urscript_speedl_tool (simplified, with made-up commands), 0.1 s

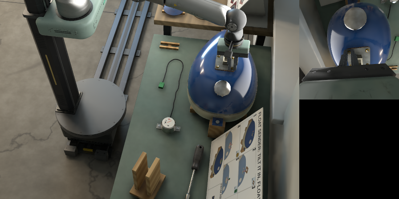R 272 1173 1038, 8 100 -5, -96 9 25, 9. Camera 1399, -3 80 60, 100 4 0

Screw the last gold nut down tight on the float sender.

speedl(in_tool([0.000, 0.000, 0.000, 0.00, 0.01, 0.05]), a=5)
rq_move(239)
